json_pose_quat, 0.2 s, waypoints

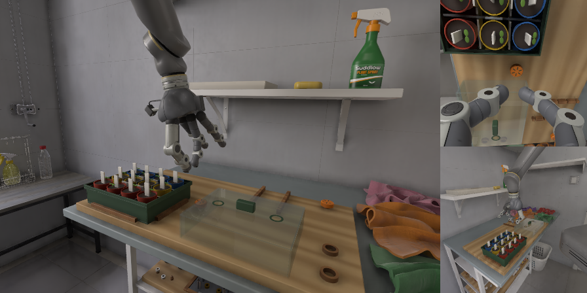R 485 245 150, 17 -6 -98, 78 61 10, 13, tips 0 -19 175, 30 123 159, 0 17 178, -30 124 157. Base. Camera 326 -269 294, 42 89 -19, 91 -42 3
{"arm": {"position": [0.485, 0.245, 0.150], "rotation": [0.092, 0.439, 0.894, 0.010], "gripper": 0.013, "thumb": [0.000, -0.019, 0.175], "index": [0.030, 0.123, 0.159], "middle": [0.000, 0.017, 0.178], "ring": [-0.030, 0.124, 0.157]}, "base": [0.000, 0.000, 0.000]}

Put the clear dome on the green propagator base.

{"arm": {"position": [0.510, 0.193, 0.150], "rotation": [0.064, 0.440, 0.896, 0.013], "index": [0.030, 0.125, 0.157]}}
